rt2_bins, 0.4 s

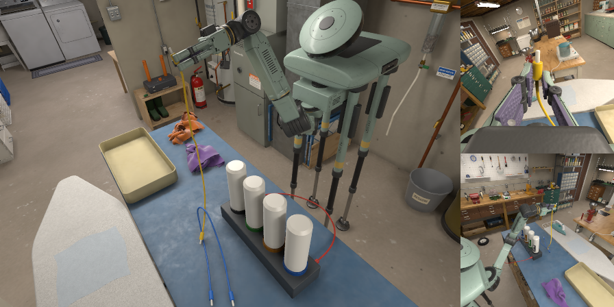R 812 4 646, 99 0 -15, -4 -95 -29, 13. Base. Camera 1136 698 922, -42 -65 -64, -79 61 -9

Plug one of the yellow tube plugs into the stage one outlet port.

0 148 137 173 141 94 130 254 128 128 128
